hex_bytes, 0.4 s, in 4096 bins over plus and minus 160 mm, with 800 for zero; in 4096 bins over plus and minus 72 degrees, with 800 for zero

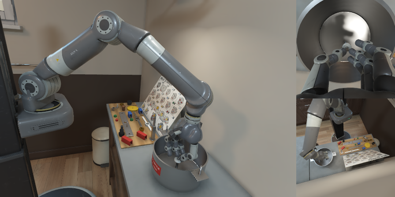R 177 445 531, -5 100 5, -53 -7 84, 6, tips 0 -9 174, 30 36 178, 0 20 179, -30 18 178. Camera 525, 3 36 93, 100 -9 0

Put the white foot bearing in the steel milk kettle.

7FB7DF9B6800800800FFF800800800800800800800800800800800800
